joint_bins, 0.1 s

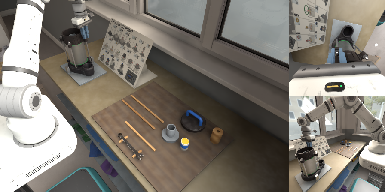R joints -42 43 74 0 62 116, 542 435 237, 0 1 -100, -96 -28 0, 12. Torso joints 563. Base. Camera 45 -650 809, 49 55 -68, 74 -67 -1

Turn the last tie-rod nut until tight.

129 128 128 129 129 87 63 128 128 128 128
